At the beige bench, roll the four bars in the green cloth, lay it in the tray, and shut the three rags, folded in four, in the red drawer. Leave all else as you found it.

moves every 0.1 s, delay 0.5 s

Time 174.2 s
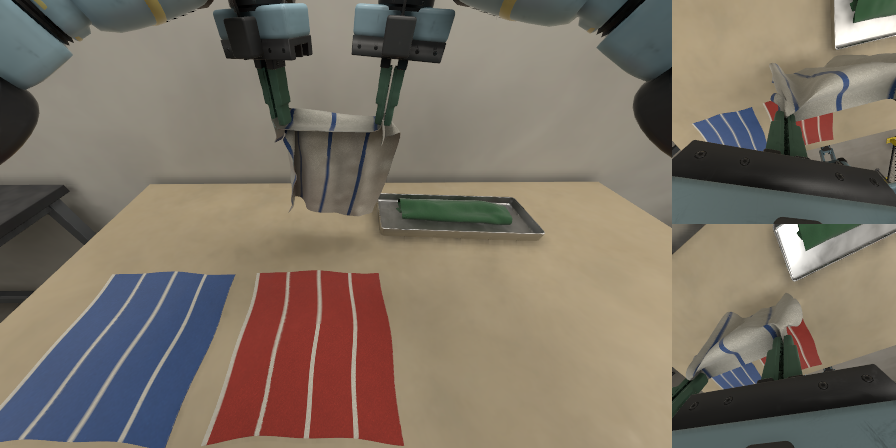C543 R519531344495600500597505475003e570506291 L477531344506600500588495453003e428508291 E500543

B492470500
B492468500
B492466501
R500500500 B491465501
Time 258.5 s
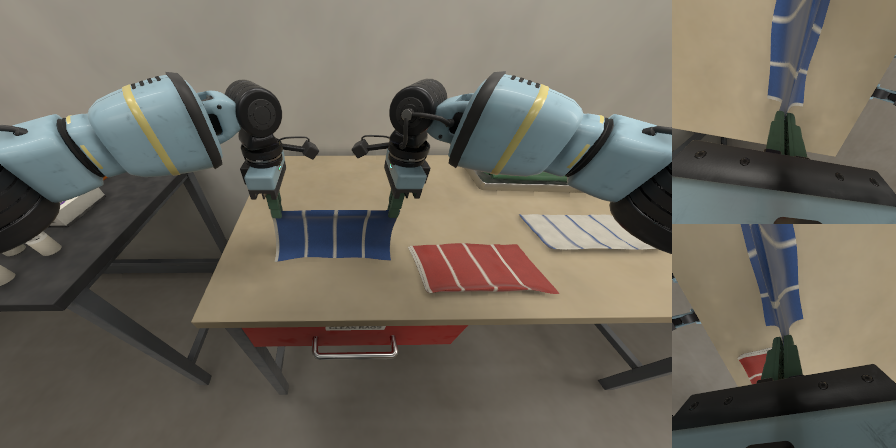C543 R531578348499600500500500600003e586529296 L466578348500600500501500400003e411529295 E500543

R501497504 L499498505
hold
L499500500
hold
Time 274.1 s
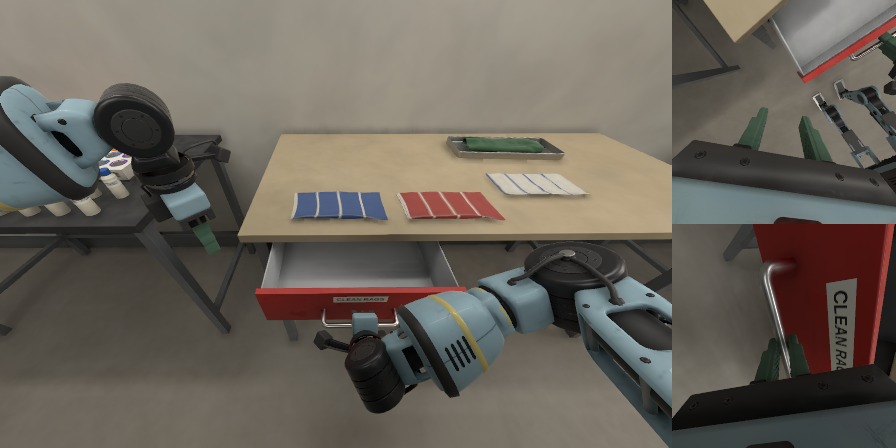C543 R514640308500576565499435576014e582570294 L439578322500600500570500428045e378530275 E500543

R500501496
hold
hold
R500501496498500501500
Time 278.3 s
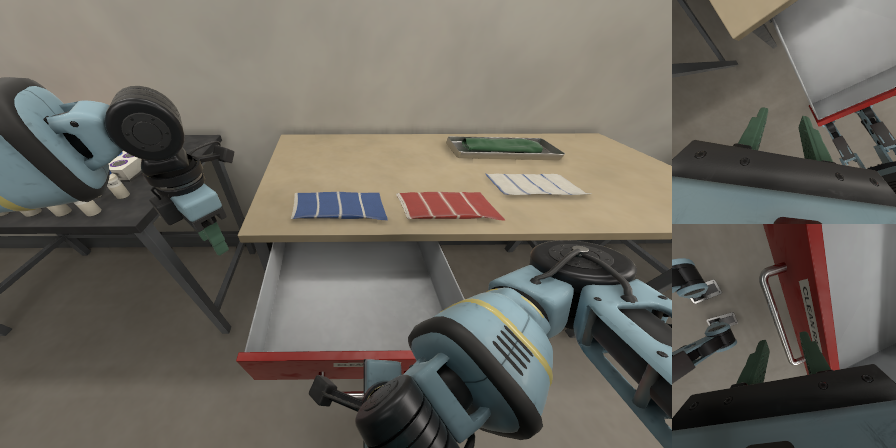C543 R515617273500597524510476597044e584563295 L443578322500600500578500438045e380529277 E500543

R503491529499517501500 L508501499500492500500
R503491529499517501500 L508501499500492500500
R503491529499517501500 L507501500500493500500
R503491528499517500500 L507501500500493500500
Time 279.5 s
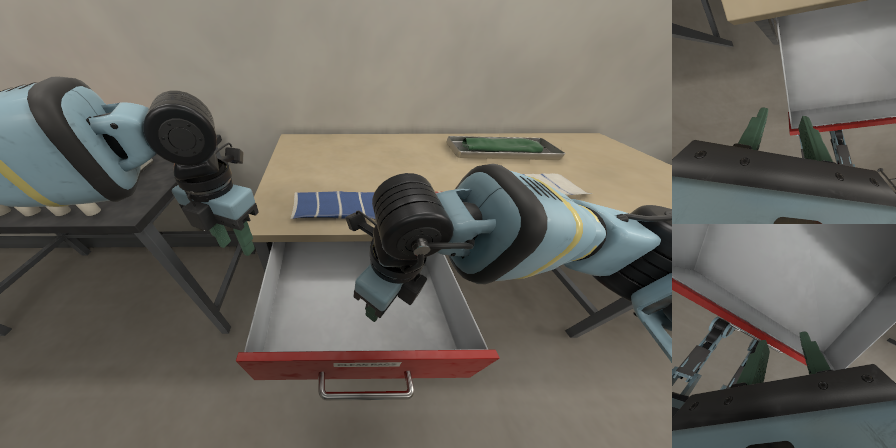C543 R520593303501600505572496569044e594551294 L453580321500600500595500468045e387528282 E500543

R503491528499516501500e493488503 L508502499500493500500
R503491529500517500500 L508501499500493500500
R503491529500517501500 L508501500500493500500
R503491528499516501500 L507502500500493500500
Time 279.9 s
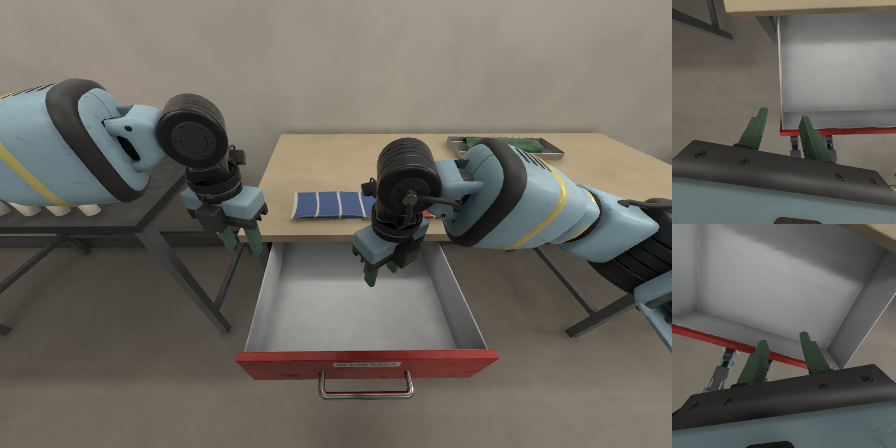C543 R521589316501600503588498548044e593546295 L457580321501600500598499479045e389527284 E500543

R502492524499514501500 L506501499500494500500
R501494520500512500500 L505501499500495500500
R501496514500508500500 L504500499500496500500
R501497509500505500500 L503500500
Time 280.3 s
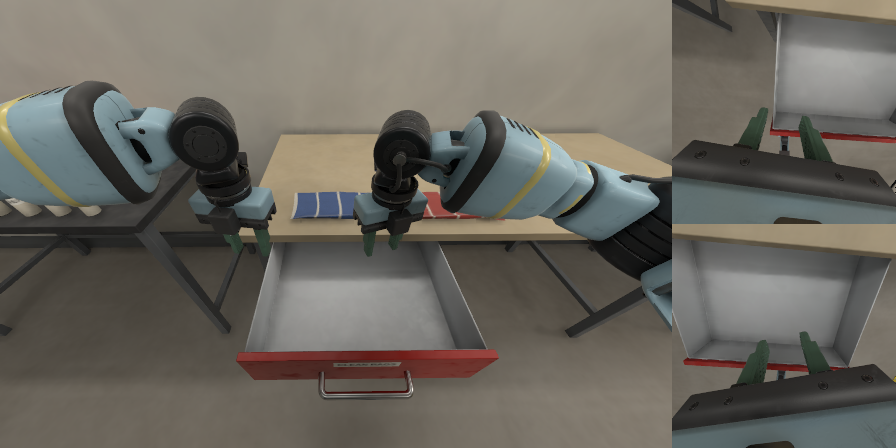C543 R522586329501600502597499524044e590543296 L461581320501600500599499490045e392527286 E500543

Le502495500
hold
R500500500
hold
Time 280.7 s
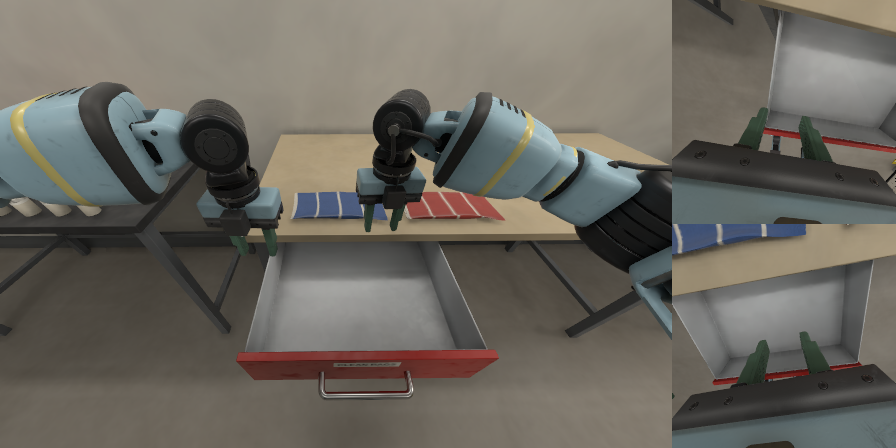C543 R523582339500600500600500504044e586541297 L463582320501600500600499499045e394527287 E500543

hold
hold
B504500500
B514499500
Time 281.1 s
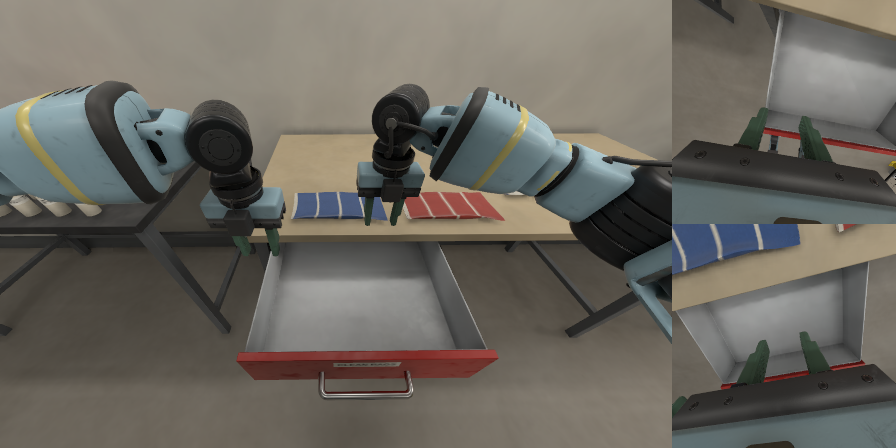C543 R524582340500600500600500501044e586541297 L464582320500600500600500500045e394526287 E500543

B528497500
L500502504500499500500 B541496500
B551496500
B557495500
B558495500
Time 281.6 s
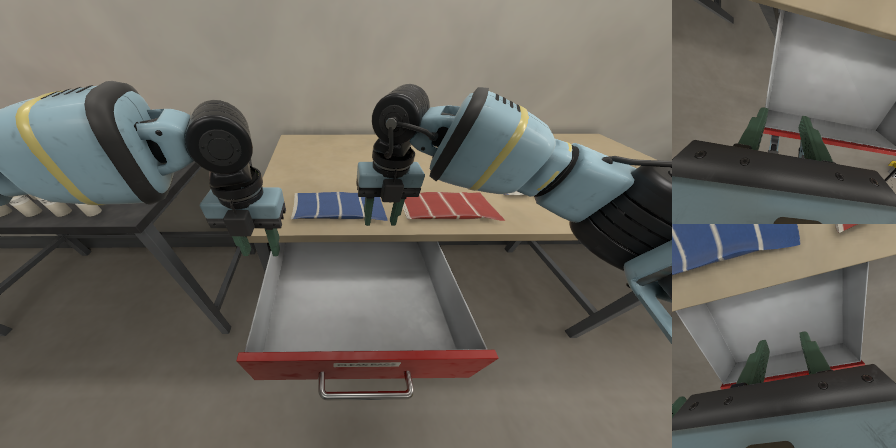C543 R524582341500600500600500501044e586541299 L464582320501600500600499500045e394526289 E500543

B556495500
B550496500
B541496500
B529497500
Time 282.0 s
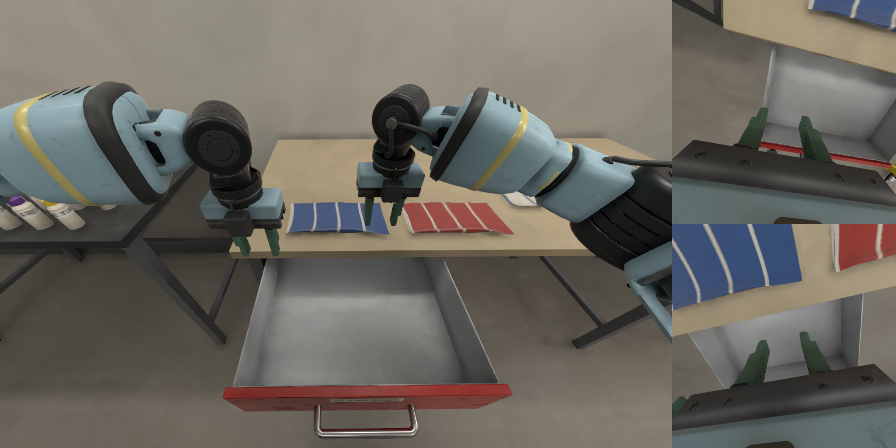C543 R524582341500600500600500501044e586541301 L464582320501600500600499501045e394526290 E500543

B514499500
hold
hold
hold
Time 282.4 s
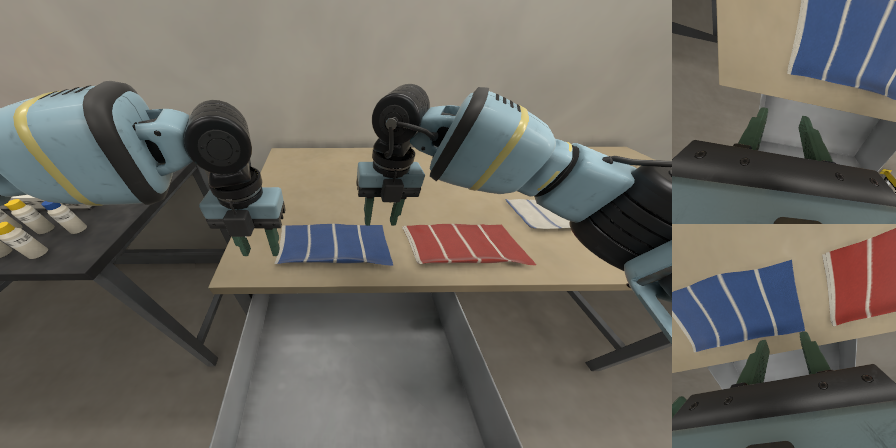C543 R524582340500600500600500501044e586541299 L464582320501600500600499501045e394526288 E500543

hold
hold
hold
L500500499
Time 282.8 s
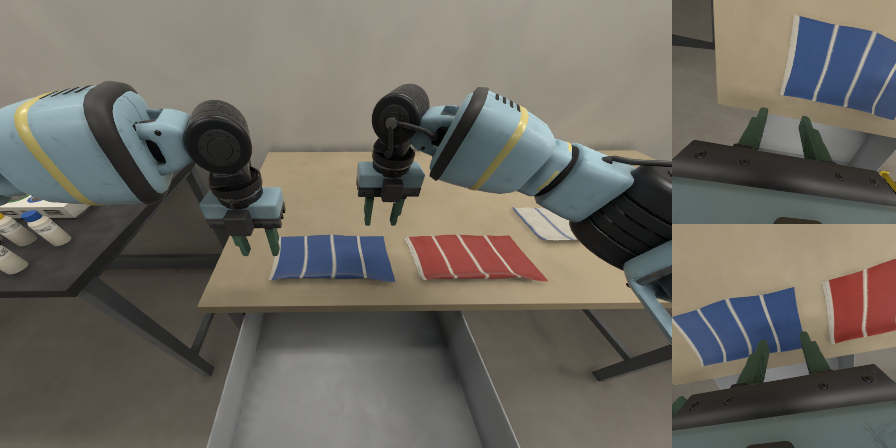C543 R524582340500600500600500501044e586541297 L464582320501600500600499501045e394526286 E500543

hold
hold
R498501503500500500503 L505502501
R495501505 L510503502
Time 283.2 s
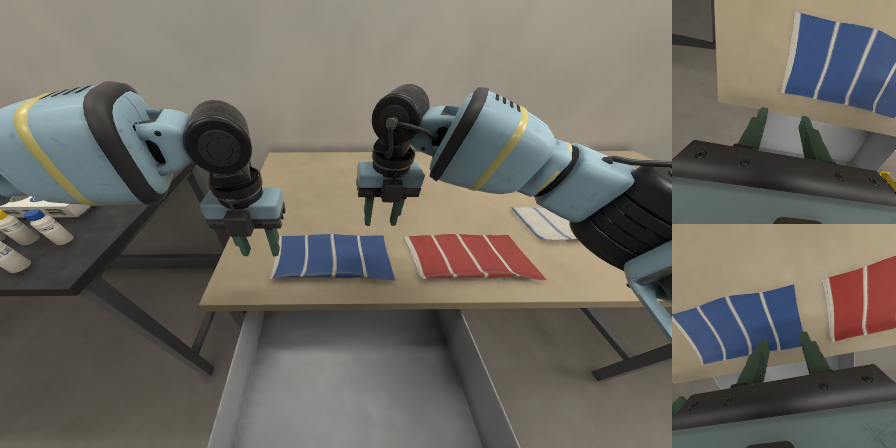C543 R524582340500600500600500501044e586541297 L464582320501600500600499501045e394526286 E500543

R492502508 L516505504
R490503512 L522507505
R488504514 L527508505
R487504515 L529509506
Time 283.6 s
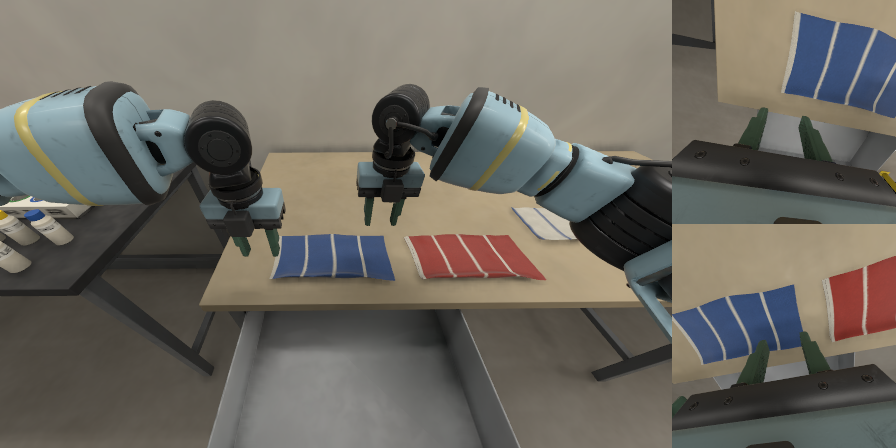C543 R524582341500600500600500501045e585541297 L464582320501600500600499501045e394526287 E500543

R486504515 L529510506
R486504515 L529509506e528501510
R486504515 L530509506
R486504515 L529510506
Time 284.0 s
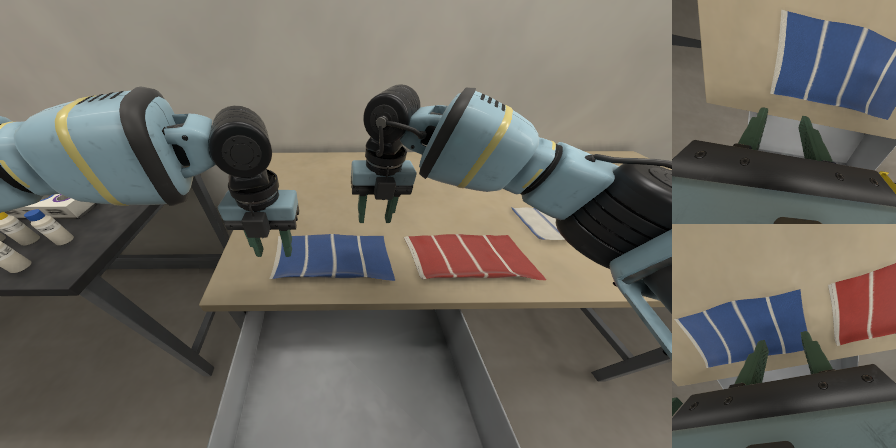C543 R520583345500600500600500501047e579541299 L472585322500600500600500501045e403527292 E500543

R486505515 L525515505
R486504515 L521518504
R486504515 L515524502500501500500
R486503515 L510527501
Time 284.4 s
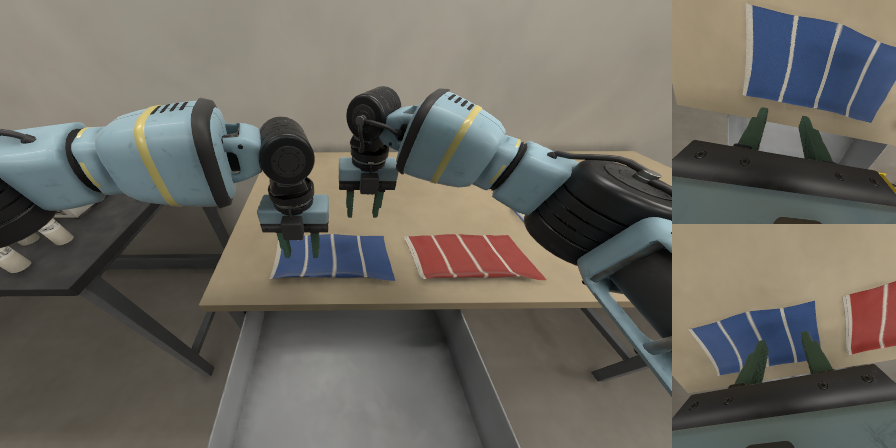C543 R514585352500600500600500501047e569541300 L485589325500600500600500501045e415529296 E500543

R487503513 L506527500e507511502
R490503511 L502522501
R494502508 L501515500
R496501505 L500510500
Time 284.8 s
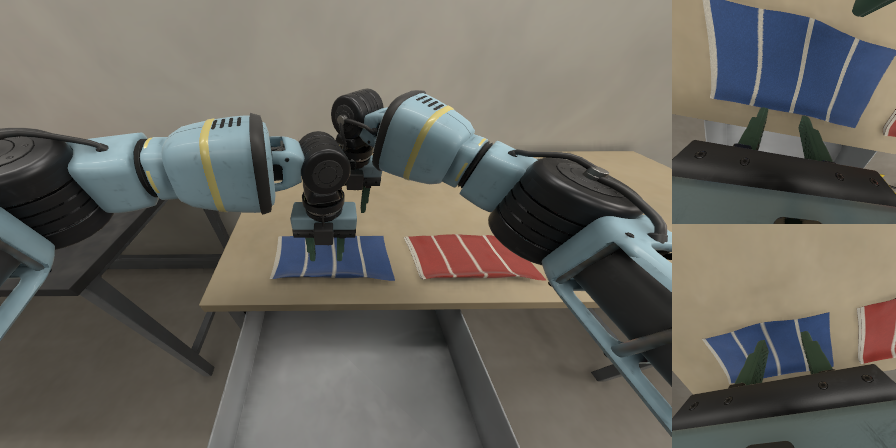C543 R508587358500600500600500501047e556540300 L496596327500600500600500501045e425534299 E500543

R498501502
L500502500
hold
hold
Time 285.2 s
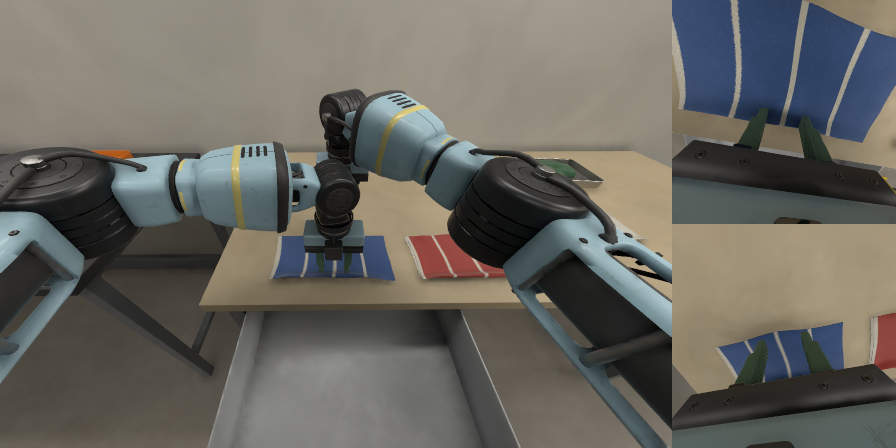C543 R503588364500600500600500501047e543539298 L498607327500600500600500500045e427539300 E500543

L500501500500500500497
hold
hold
hold
L500501500500500500496
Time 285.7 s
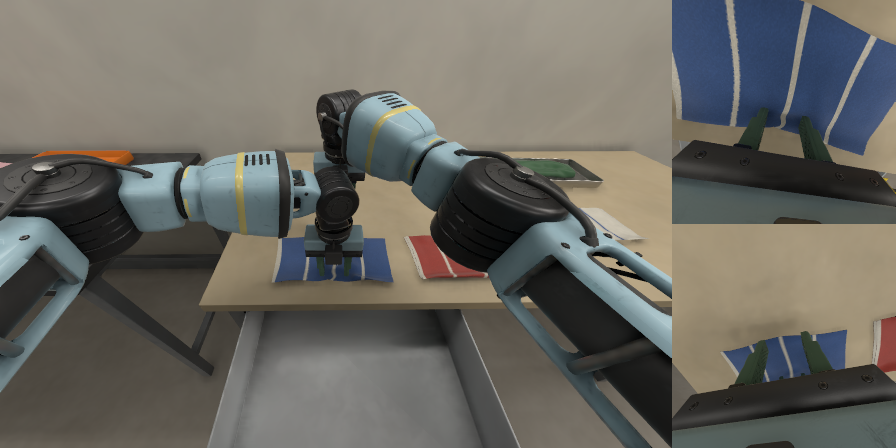C543 R502588364500600500600500501047e541539298 L498608327500600500600500500044e427539300 E500543

hold
hold
hold
L500501500500500500496
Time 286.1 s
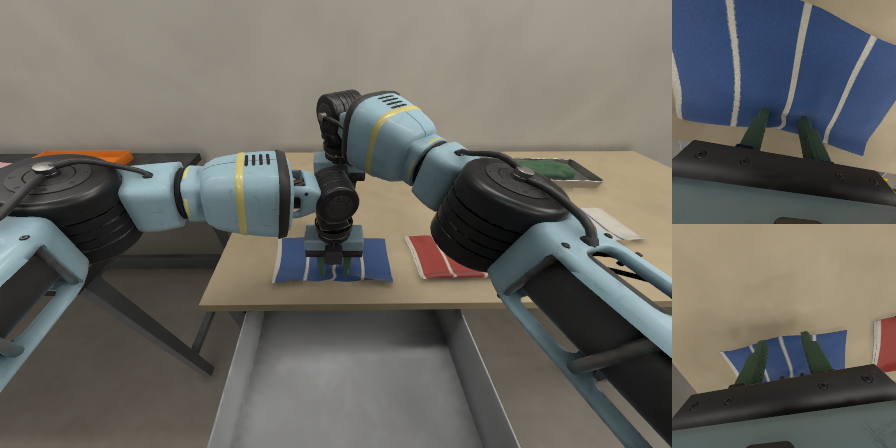C543 R502588364500600500600500501047e541539298 L498608327500600500600500500042e427539300 E500543

hold
hold
hold
L500501500500500500495
hold
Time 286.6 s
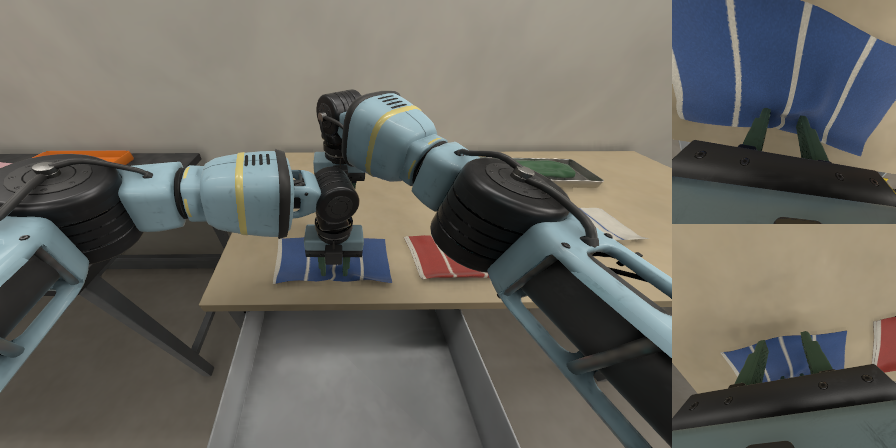C543 R502588364500600500600500501047e541539298 L498608327500600500600500500034e427539300 E500543

hold
hold
L500501500500500500496
hold
hold
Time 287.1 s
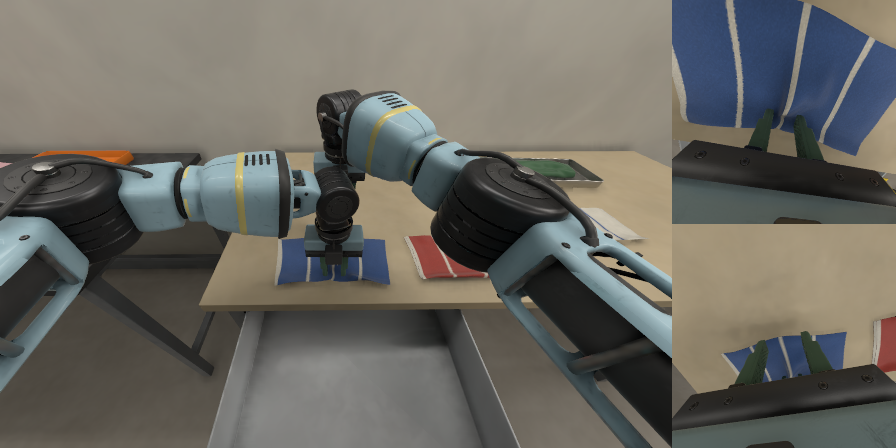C543 R502588364500600500600500501047e541539298 L498608327500600500600500500030e427539300 E500543

hold
L500501500500500500495
hold
hold
hold
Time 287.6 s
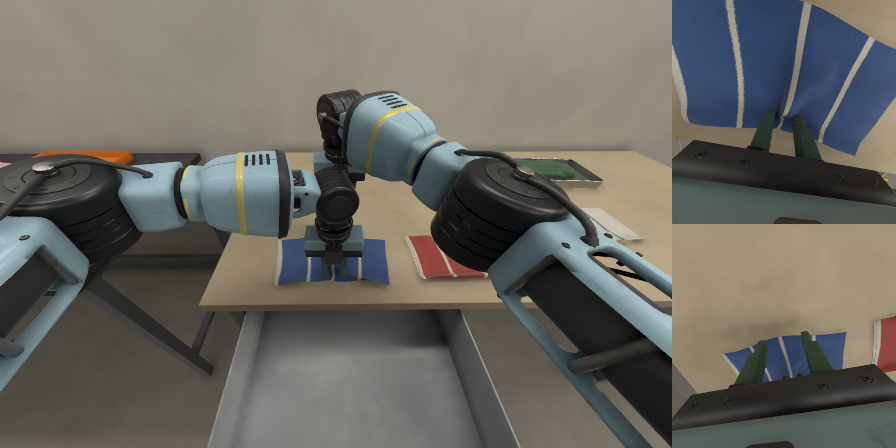C543 R502588364500600500600500501047e541539298 L498608327500600500600500500026e427539300 E500543

L500501500500500500496
hold
hold
hold
L500501500500500500495
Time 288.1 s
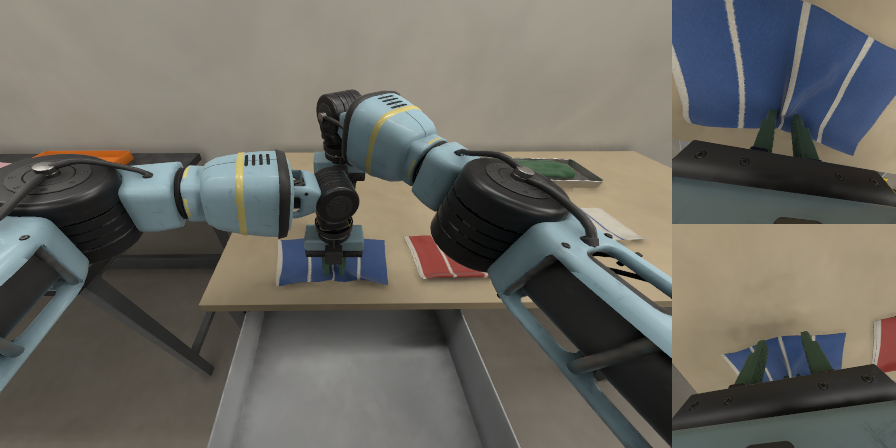C543 R502588364500600500600500501047e541539298 L498608327500600500600500500022e427539300 E500543

hold
hold
hold
L500501500500500500493
L500501500500500500493
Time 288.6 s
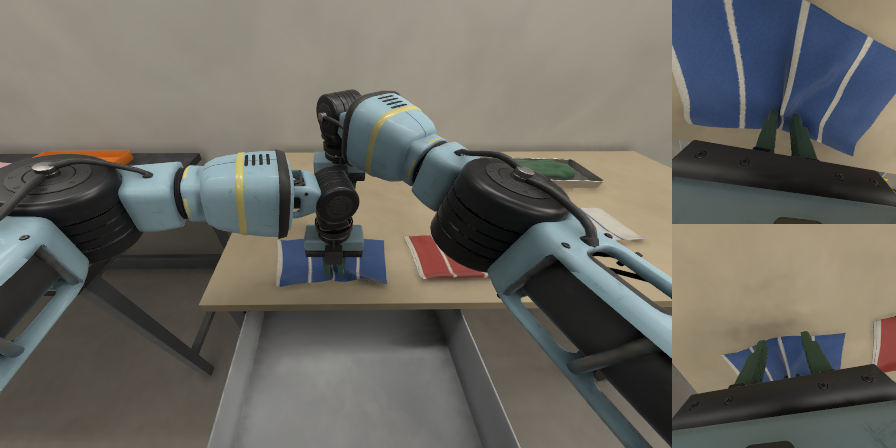C543 R502588364500600500600500501047e541539298 L498608327500600500600500500014e427539300 E500543

L500501500500500500495
hold
hold
hold
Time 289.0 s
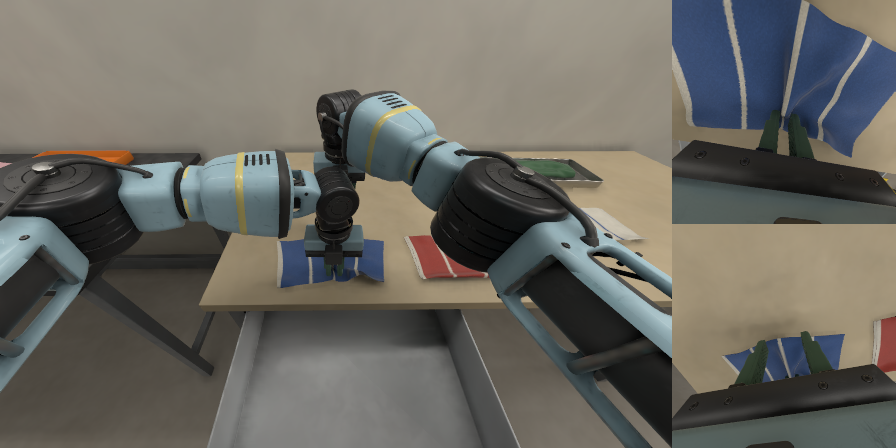C543 R502588364500600500600500501047e541539298 L498608327500600500600500500005e427539300 E500543

hold
hold
hold
R499502498 L500501500501500500500
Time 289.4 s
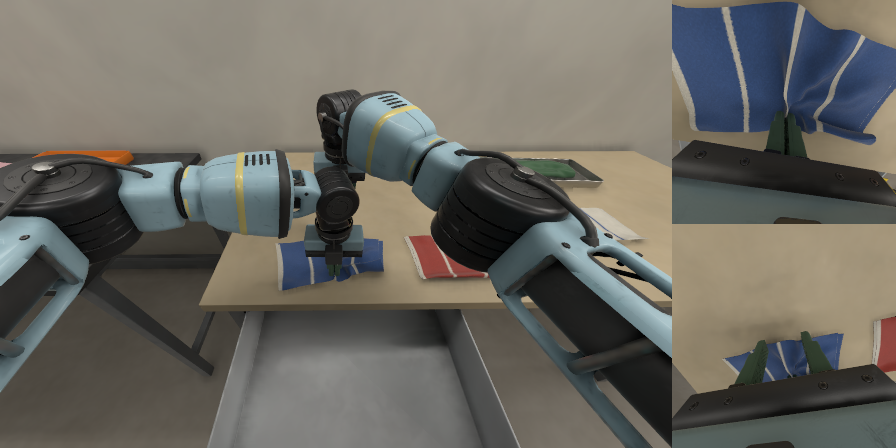C543 R502588364500600500600500501047e541539298 L498608327500600500600500500003e427539300 E500543

R498504495 L500501500503500500500
R497507492 L500501500504500500500
R496509489 L499501499505500500500
R494510486499501500500 L499500499507500500500
R494511486 L500500500507499500500
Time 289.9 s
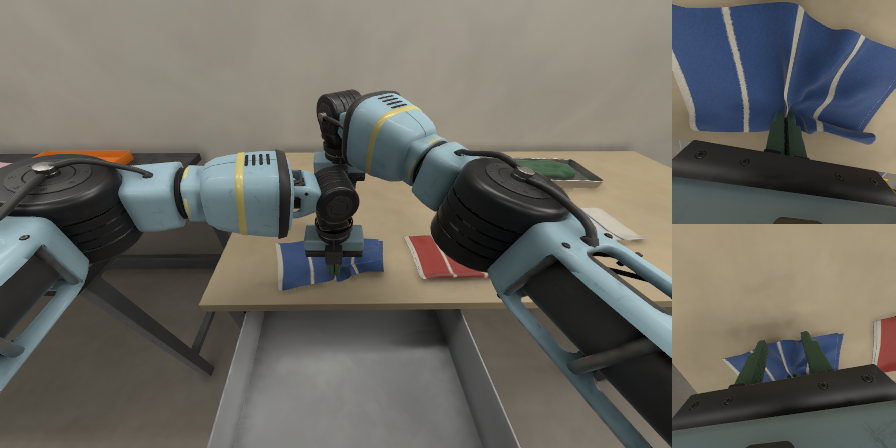C543 R502588364500600500600500501047e541539298 L498608327500600500600500500003e427539300 E500543

R495512486 L500500500507499500500
R496513487 L500500500508500500500
R497515489 L500500499508500500500
R498518491 L500500499507500500500
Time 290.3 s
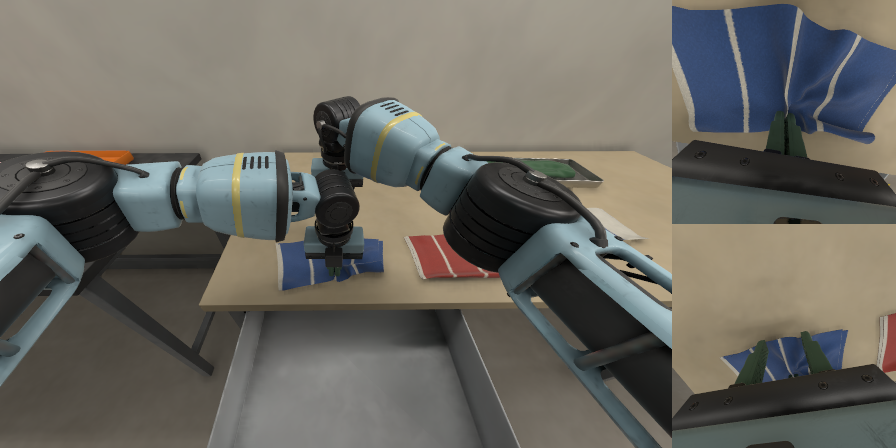C543 R500592360500600500600500500047e548542300 L498608327500600507600500500003e425538299 E500543

R500519493 L500500500507500500500
R501518494 L500500500507500500500e499492499
R500517496 L499500500507500500500
R500514499 L499500500506500500500
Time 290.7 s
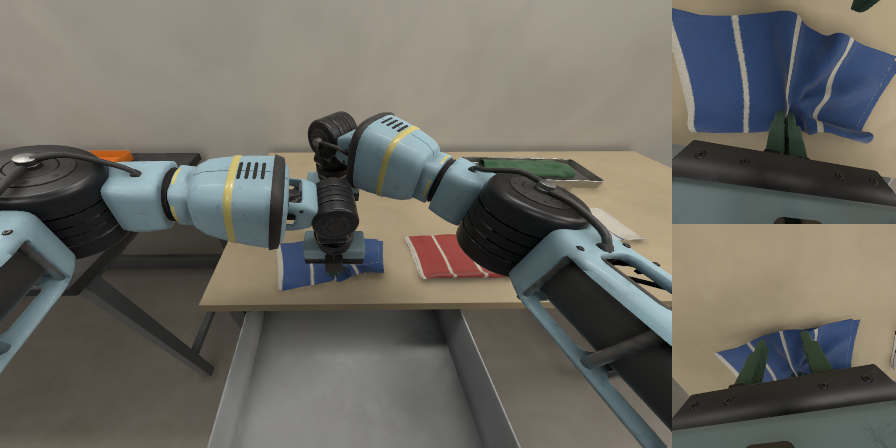C543 R498597354500600500600500500047e553546300 L498608327500598519600500500003e425536299 E500543

R500510500 L500501500504500500500
R500506500500500500497 L500501500
R500503500
hold
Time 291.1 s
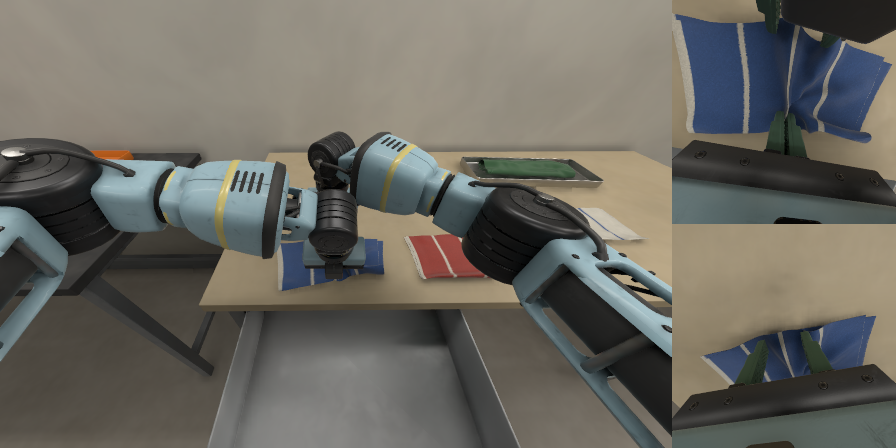C543 R498605351500600500600500500047e555551300 L498607326500596529600500500003e424533299 E500543

hold
hold
hold
R500503500500500500497
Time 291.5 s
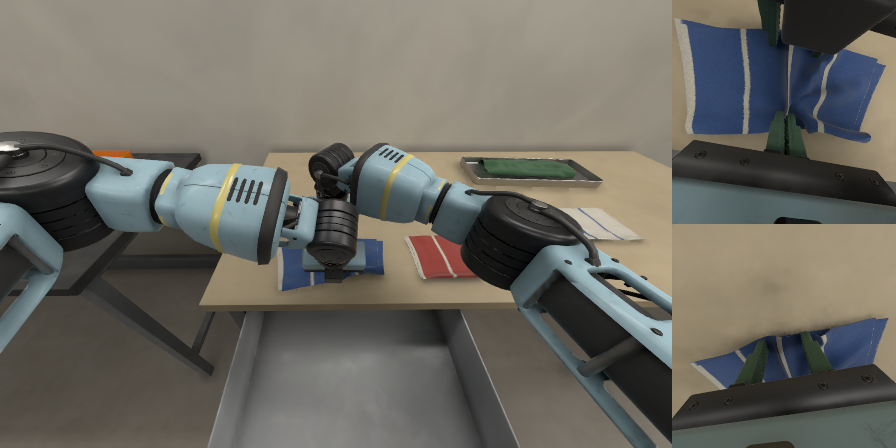C543 R498609351500600500600500500044e555552300 L498607326500594534600500500003e425533299 E500543

hold
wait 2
R500503500500500500496
hold
hold
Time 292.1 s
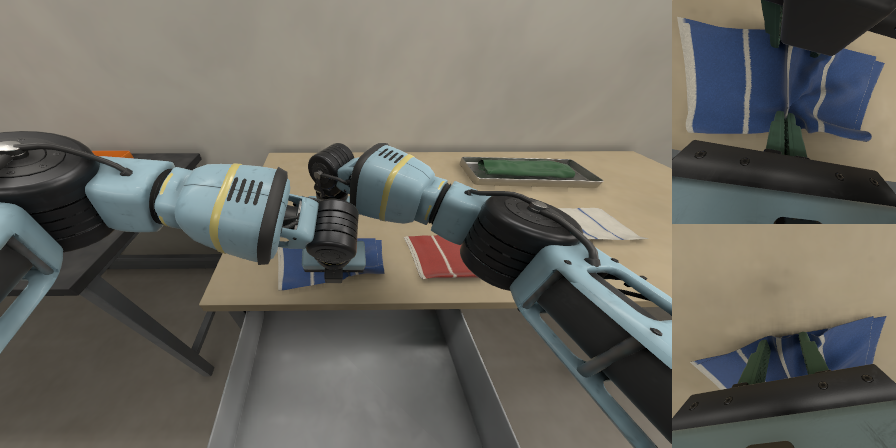C543 R498609351500600500600500500042e555552300 L498607326500594534600500500003e425533299 E500543

hold
R500503500499500500496
hold
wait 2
R500503500500500501495
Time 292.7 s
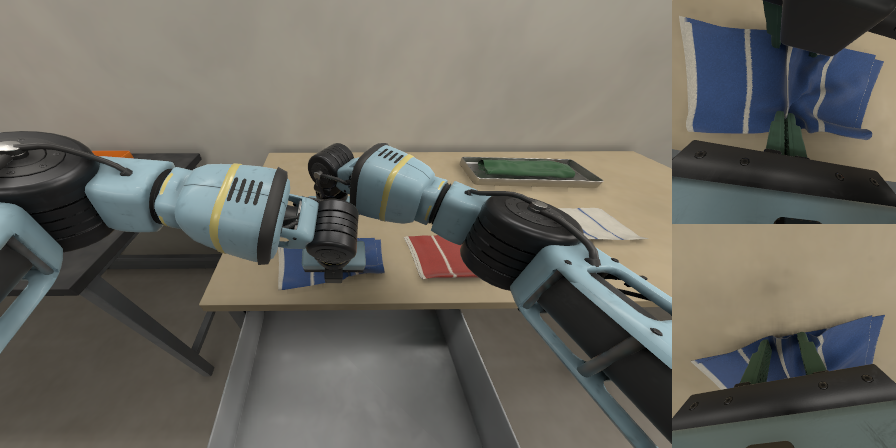C543 R498609351501600500600499500038e555552300 L498607326500594534600500500003e425533299 E500543

hold
R500503500500500500500
hold
R500503500500500500496
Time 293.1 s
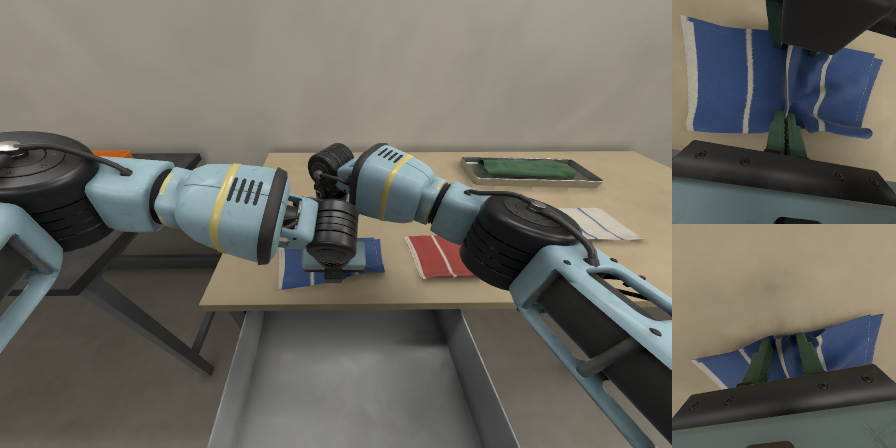C543 R498609351501600500600499500035e555552300 L498607326500594534600500500003e425533299 E500543

hold
hold
hold
hold
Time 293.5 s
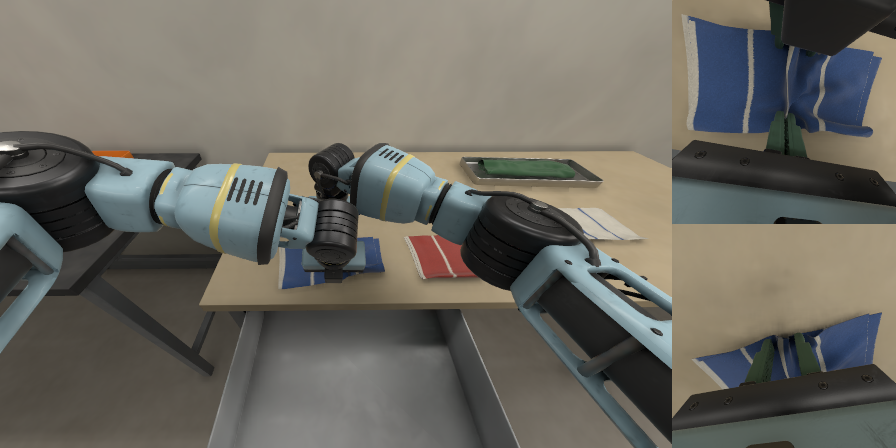C543 R498609351500600500600500500030e555552300 L498607326500594534600500500003e425533299 E500543

hold
R500503500500500500495
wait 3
R500503501499500500496
hold
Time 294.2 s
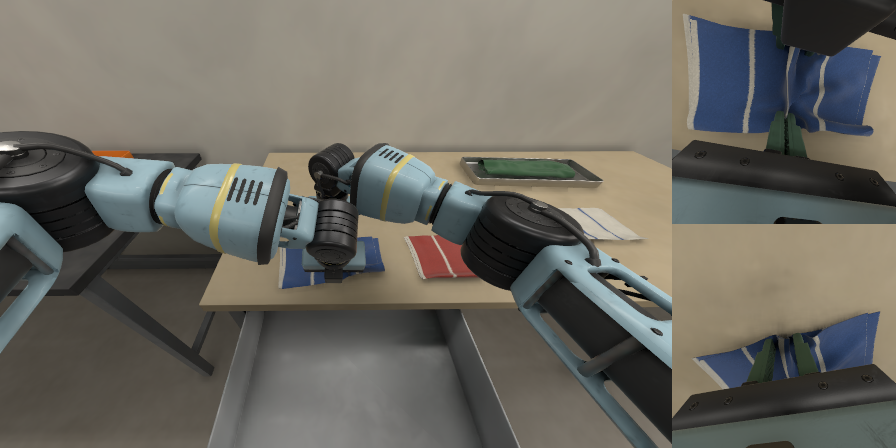C543 R498609351500600500600500500022e555552300 L498607326500594534600500500003e425533299 E500543

hold
R500503500
R500503500500500500495
hold
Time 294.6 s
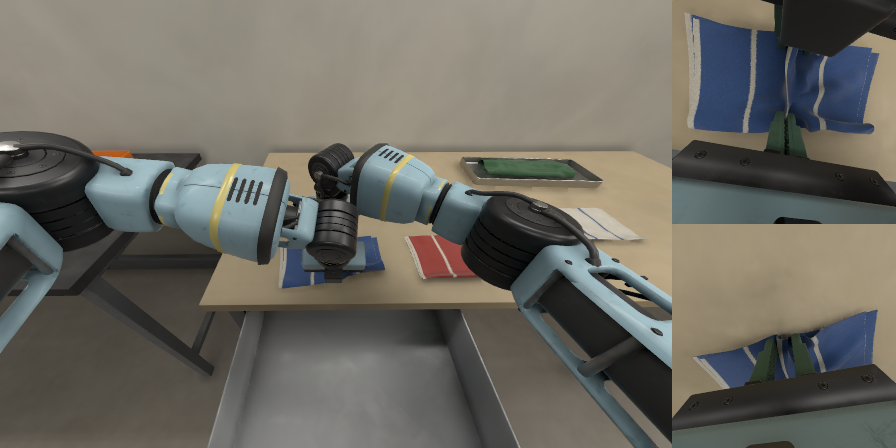C543 R498609351500600500600500500019e555552300 L498607326500594534600500500003e425533299 E500543

hold
hold
R500503500500500500493
R500503500500500500493
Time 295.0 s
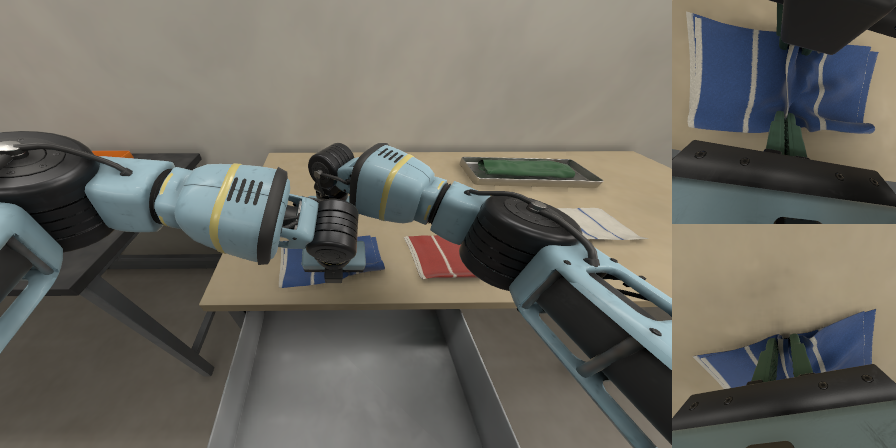C543 R498609351500600499600500500015e555552300 L498607326500594534600500500003e425533299 E500543

R500503500500500500494
R500503500500500500494
R500503500500500500494
hold
hold
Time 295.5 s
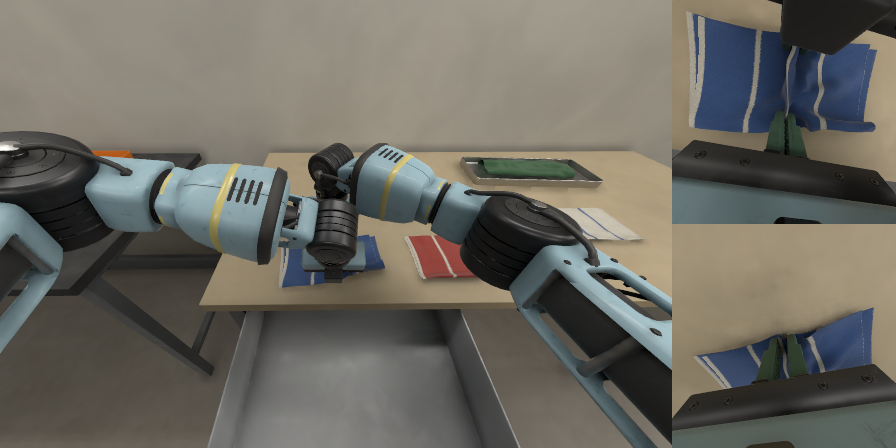C543 R498609351500600500600500500011e555552300 L498607326500594534600500500003e425533299 E500543

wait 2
R500498500 L500497500
R500493500 L500492500
R500485501500499500500 L500485501499499500500
R500479500 L499479500498499500500
R501475500 L499476500497500500500
R501473500499500500500 L500474500497500500500
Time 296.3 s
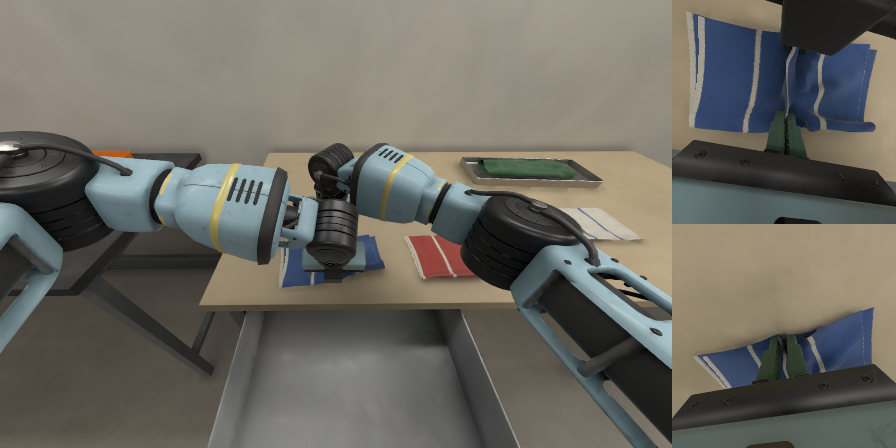C543 R498609351500600500600500500011e555552300 L498607326500594534600500500003e424533299 E500543

R500472500498500500500 L500474500496500501500
R500472500497500500500 L500473499496500500500e500486497
R500472500497500500500 L500473499497500500500e499484496
R499472500497499500500 L500473500497500500500
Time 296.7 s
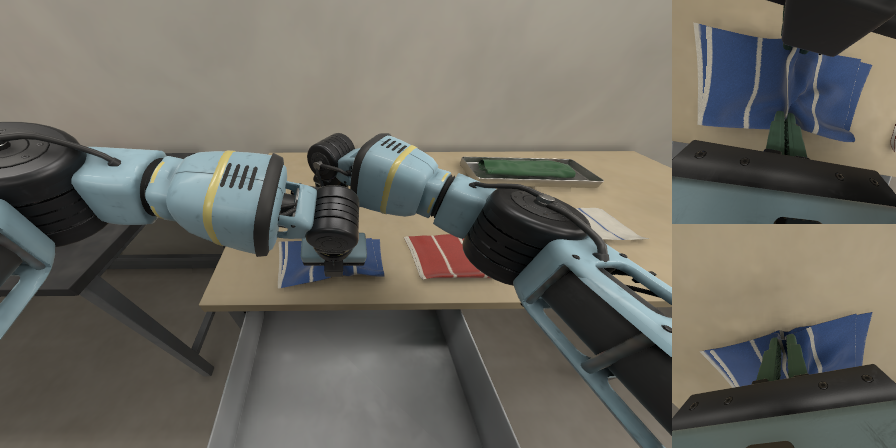C543 R498601351500600500600500500011e556547300 L498599326500595532600500501003e423529298 E500543

R500473500497499500500 L500474499497500500500
R500473501497500500500 L500473500497500500500
R500476501497500500500 L500477500497500500500
R500480500497500500500 L500482500
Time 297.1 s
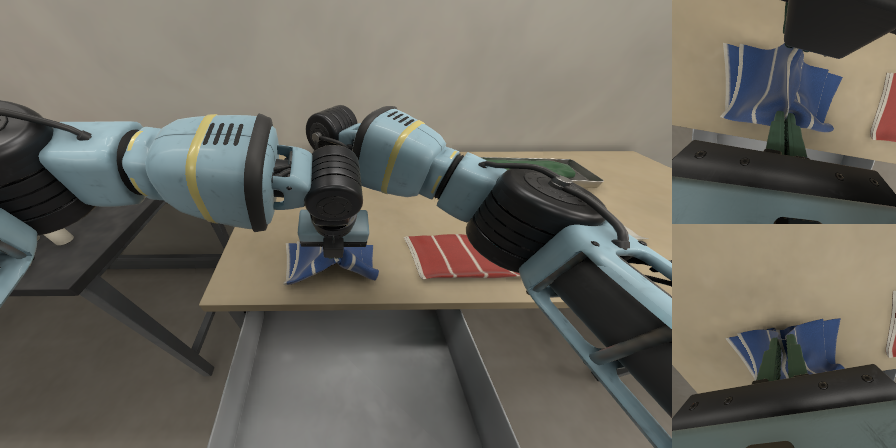C543 R498589351500600497600500500011e553541300 L498588326500596527600500501003e423523297 E500543

R500487500 L501488499499500500500
R500492500 L500492500
R500496500 L500496500
hold
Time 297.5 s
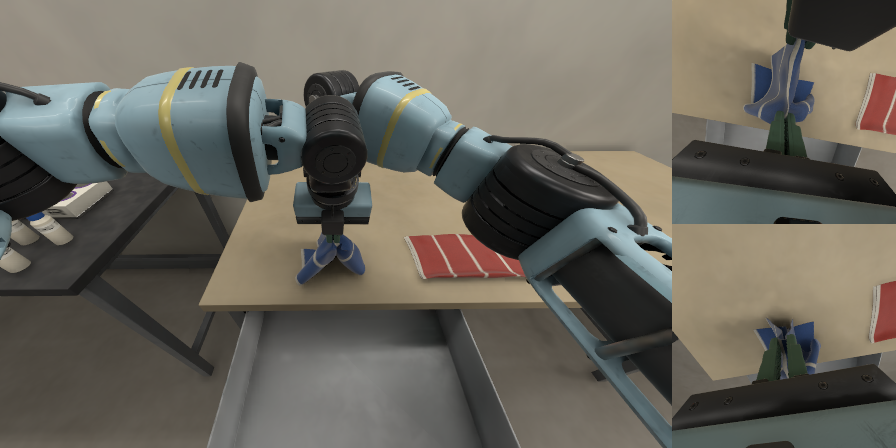C543 R498576351500600492600500501011e548534299 L498576326500598522600500501003e423518295 E500543

L500500500
hold
hold
hold
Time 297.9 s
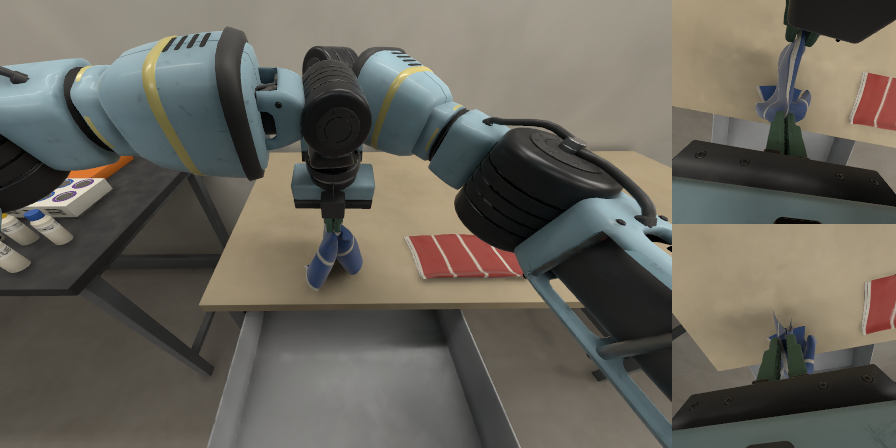C543 R498571351500600490600500501011e546531298 L498571326500598521600500501003e423517295 E500543

hold
hold
hold
hold
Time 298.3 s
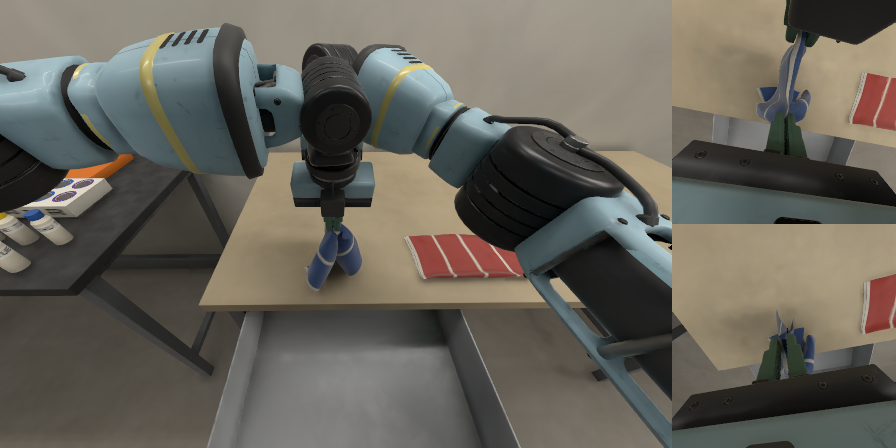C543 R498571351500600490600500501011e546531298 L498570326500598521600500501003e423517295 E500543

R501498500499502500500 L500498500499502500500
R503495500499504500500 L499495500499504500500
R504492500500507500500 L498492501499507500500
R506489500500509500500 L498489501499509500500e497495498
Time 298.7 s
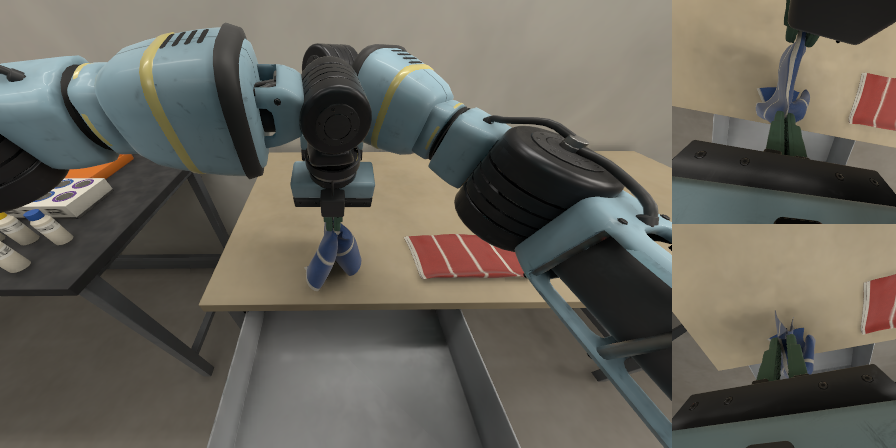C543 R498571351500600490600500501011e546531298 L498570326500598521600500501003e423517295 E500543

R507487499499511500500 L498487500499511500500e496493497
R507486499498512500500 L498486501499512500500
R507486500499513499500 L497486501499512500500
R507486500499513499500 L496485502499512500500
R506485500499512500500 L495485504499513500500
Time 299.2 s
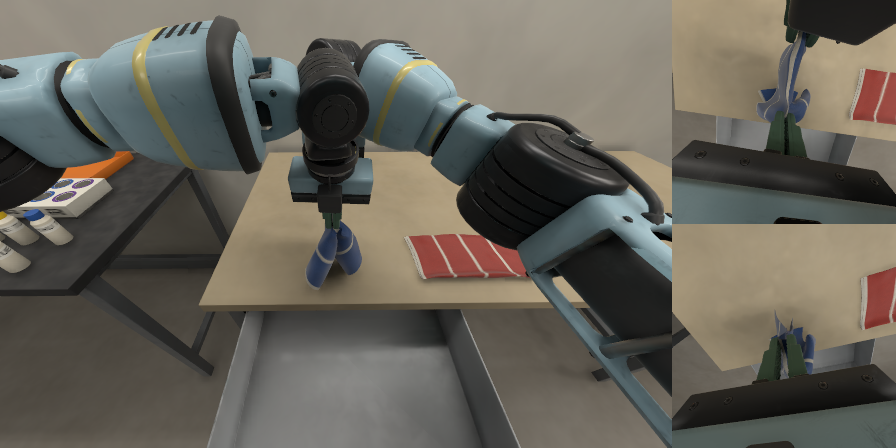C543 R499568351499599489600500492011e547530298 L497568326501598519600500492003e422516294 E500543

R506485500500512500500 L495485505500513500500
R505486500500513500500 L495486504500513500500
R505486500500513500500 L496486504500513500500
R505488500500512500500 L495488505500512501500
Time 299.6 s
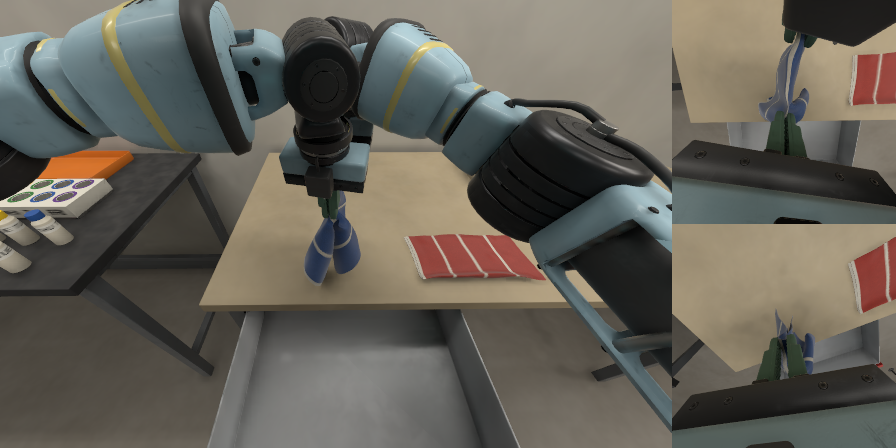C543 R503562351497599488596499474010e549527298 L496562326505598518597500475002e420515294 E500543

R504491500500512500500 L495491506500512501500
R504493499500513500500e509492499 L495493506500513500500
R503493499500513500500 L494494506500513500500
R503494499500512500500 L495494506500512500500
